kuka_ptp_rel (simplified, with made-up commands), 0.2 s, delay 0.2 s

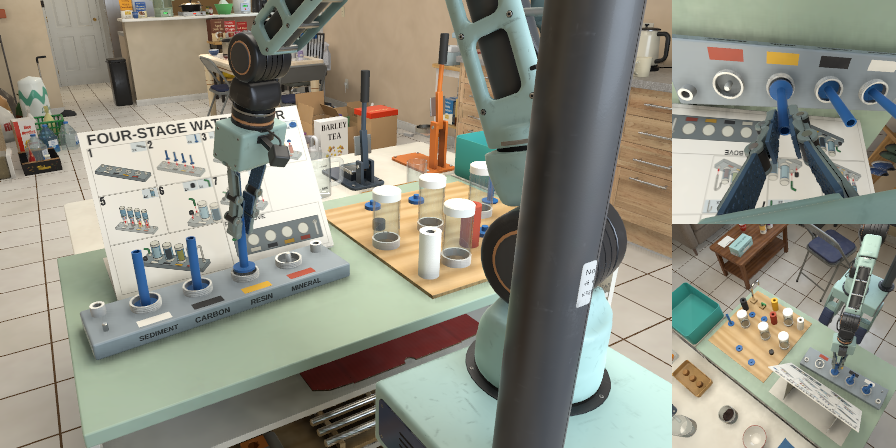R joints -16 16 3 110 1 39 -6, 512 168 131, 24 11 -96, -41 91 0, 13. Torso joints 346. Base. Camera -300 415 483, 81 -43 -39, -47 -88 -2

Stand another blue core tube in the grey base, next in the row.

PTP_REL {A1 -0.03, A2 0.64, A3 0.00, A4 0.40, A5 -0.04, A6 -1.04, A7 0.03}
GRIP(6.9)
